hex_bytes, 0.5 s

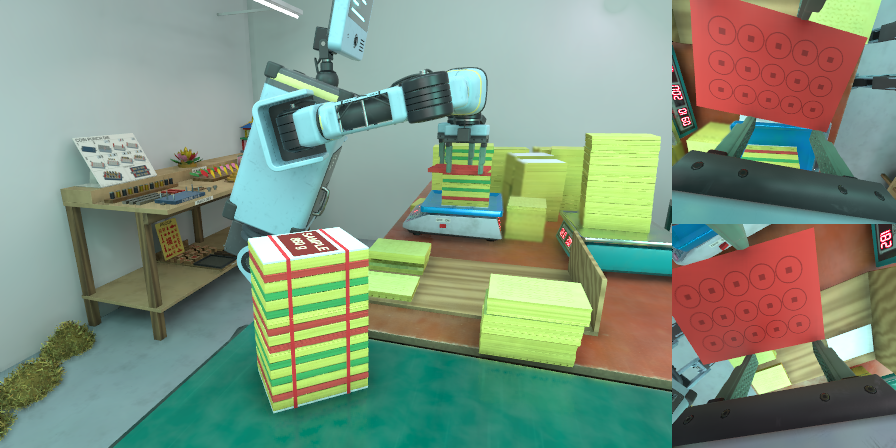R 357 180 1180, -1 100 -3, 88 -1 -48, 76. L 370 180 1316, 1 100 2, -88 0 48, 75. Base. Camera 464, 0 27 96, 100 2 0

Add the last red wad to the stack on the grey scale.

B256903CF8067FF87E4EF4A09313F680C7FA882515800800800
